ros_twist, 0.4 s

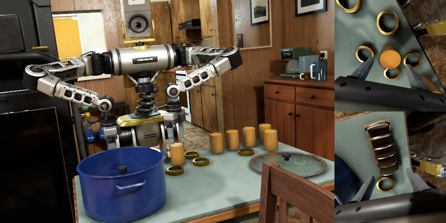R 275 -221 110, -9 0 -100, -100 -1 9, 78. L 298 58 129, -1 0 -100, -67 74 1, 80. Base. Camera 1526 -345 492, -94 28 -18, 30 95 -9

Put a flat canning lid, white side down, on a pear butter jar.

right_twist: {linear: {x: 0.000, y: 0.000, z: 0.000}, angular: {x: 0.00, y: 0.00, z: 0.00}}
right_gripper: {position: 0.078}
left_twist: {linear: {x: 0.029, y: 0.052, z: 0.048}, angular: {x: 0.02, y: -0.01, z: 1.59}}
left_gripper: {position: 0.091}
cmd_vel: {linear: {x: 0.000, y: 0.000}, angular: {z: 0.000}}
